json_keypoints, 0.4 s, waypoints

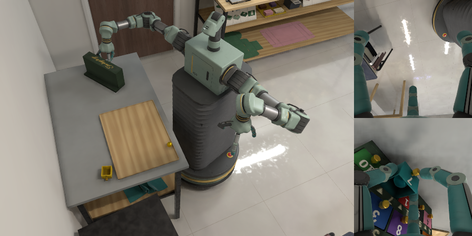R 322 -649 57, 20 5 -98, -64 76 -10, 45, tips 0 -37 147, 19 11 144, -27 17 147. L 300 426 310, 0 0 -100, 0 -100 0, 142, tips 0 82 147, 71 -41 147, -71 -41 147. Base. Camera 1040 835 1467, -42 -46 -79, -74 67 1
{"right": {"points": [297.5, -654.5, 174.1, 342.4, -673.5, 59.8, 300.8, -624.3, 53.6], "thumb": [0.0, -37.4, 146.6], "index": [18.7, 10.6, 144.0], "middle": [-27.1, 17.3, 146.6]}, "left": {"points": [299.9, 426.4, 429.8, 299.7, 345.2, 309.9, 299.8, 507.3, 309.7], "thumb": [0.0, 82.0, 146.6], "index": [71.1, -41.0, 146.5], "middle": [-71.1, -41.0, 146.5]}, "base": [0.0, 0.0, 0.000]}

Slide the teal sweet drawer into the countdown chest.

{"right": {"points": [289.7, -655.5, 165.9, 347.2, -665.3, 58.2, 316.6, -627.3, 49.8], "thumb": [0.0, -29.5, 144.7], "index": [18.1, 10.5, 143.4], "middle": [-20.7, 7.7, 143.8]}, "left": {"points": [299.7, 427.2, 429.4, 299.7, 345.9, 309.6, 299.7, 508.0, 309.3]}, "base": [-0.3, -0.3, -0.001]}
